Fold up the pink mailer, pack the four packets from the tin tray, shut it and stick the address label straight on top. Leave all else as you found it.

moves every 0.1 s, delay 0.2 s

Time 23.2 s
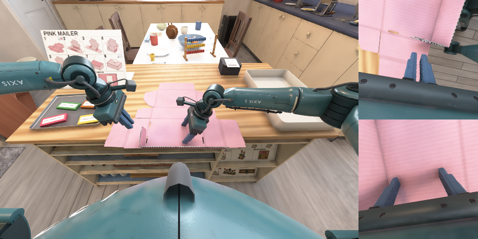C548 R501619338457590500498499600080e590553306 L451596336528596509501509400008e378532286 E500548

R500505500500500500500 L477509548500500499500e510506513
R501505500505500500500 L482511539499500491500e506514509
R501504500510500499500 L487512530498501481500e500520502
R501504500512500499500 L490513524498501475500e498527501
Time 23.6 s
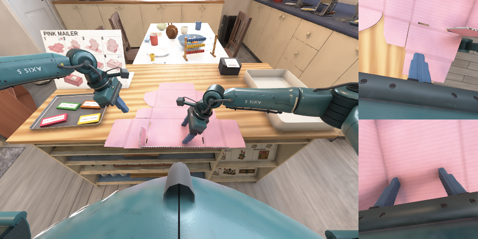C548 R501619338457590503499496600080e591553306 L441599355533594508502508400000e381535291 E500548

R501504500511500500500e504497498 L492515521497501473500
R500505500507500500500 L493516520497501472500
L493518519497501473500
L498527515498500479500
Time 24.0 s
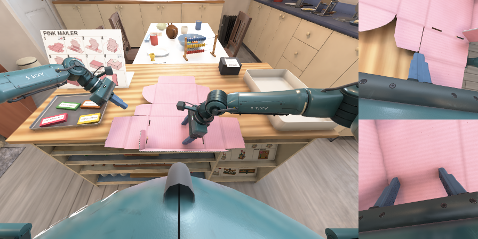C548 R501619338457589516499482598080e593551305 L437604364563578504502503400000e382545292 E500548

L503533510499500486500
L503522505500500493500
L501507502
hold
